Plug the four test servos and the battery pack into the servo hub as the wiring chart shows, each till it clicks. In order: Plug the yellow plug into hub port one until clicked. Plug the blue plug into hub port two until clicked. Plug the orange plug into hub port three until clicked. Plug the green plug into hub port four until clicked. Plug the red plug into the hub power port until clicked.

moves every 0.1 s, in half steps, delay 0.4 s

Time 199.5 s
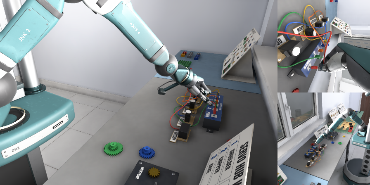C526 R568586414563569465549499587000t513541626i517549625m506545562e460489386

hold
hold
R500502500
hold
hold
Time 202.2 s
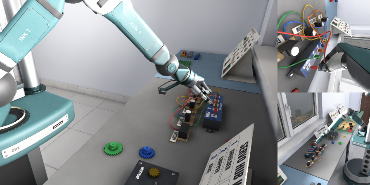C526 R569585414563569465549499587000t513541626i517549625m506545562e460489386

R510500502
R507500502
R506502500
hold
R501504499
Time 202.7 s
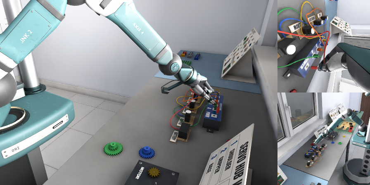C526 R572585414563569465549499587000t513541626i517549625m506545562e461491386

R500504500
R499504499
R499502496500500500500
hold
R500500494500502500500
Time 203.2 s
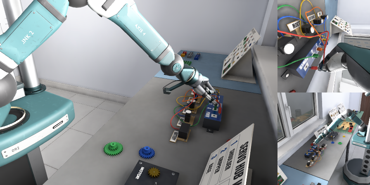C526 R573586414563569465549499587000t513541626i517549625m506545562e462492386

hold
R499500496
R499500496
hold
hold
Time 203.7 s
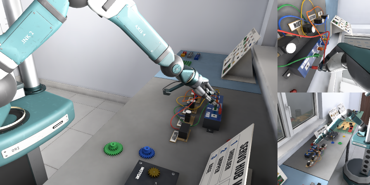C526 R573586413563569465550499587000t513541626i517549625m506545562e463492386

hold
hold
R501500499
hold
R502500496
hold
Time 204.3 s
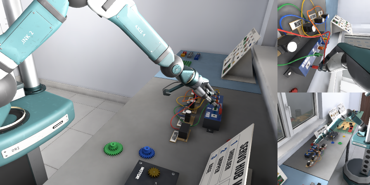C526 R573586413563569465550499587000t513541626i517549625m506545562e462492386

hold
R501502499
R501504499
R501504499
R500504500
